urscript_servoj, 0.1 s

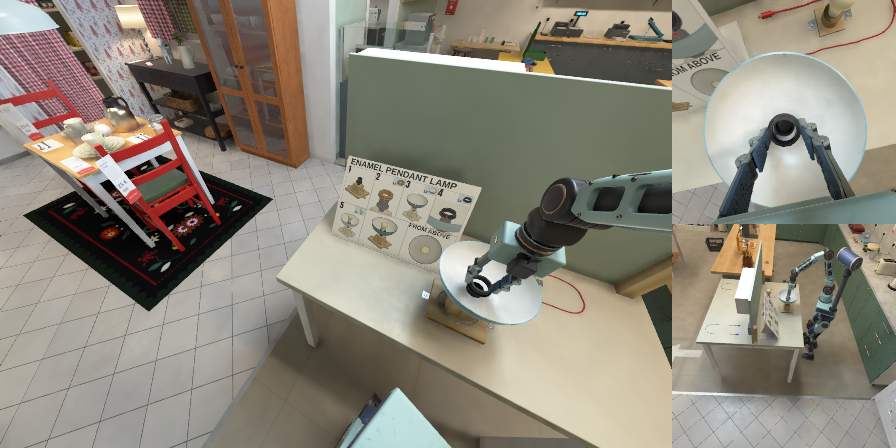R joints 9 13 33 120 -9 43 10, 423 152 176, 10 5 -99, 34 -94 -2, 49. Torso joints 394. Base. Head 48 47. Camera -27 194 669, 46 51 -73, 74 -67 0
servoj([0.1608, 0.2225, 0.5783, 2.0881, -0.1633, 0.7575, 0.1667])
rq_move(165)
set_torso([0.394])
set_base([0.000, 0.000, 0.0000])
set_head([0.8371, 0.8213])

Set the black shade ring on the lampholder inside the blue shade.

servoj([0.1518, 0.2347, 0.5736, 2.0933, -0.1750, 0.7418, 0.1790])
rq_move(179)
set_base([0.000, 0.000, -0.0001])
set_head([0.8355, 0.8215])
